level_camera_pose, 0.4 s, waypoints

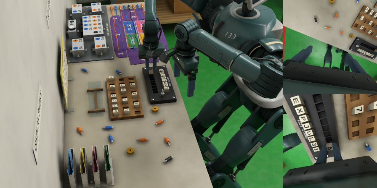R 25 1036 1478, 0 100 1, -99 0 -13, 19. L 131 844 1117, 0 100 0, -31 0 95, 110. Base. Camera 1083, -1 62 78, 100 2 0
R506759620500600501401500487019 L533711529500600500469500595110 B500500500

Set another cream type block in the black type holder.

R506761620500600501401500487000
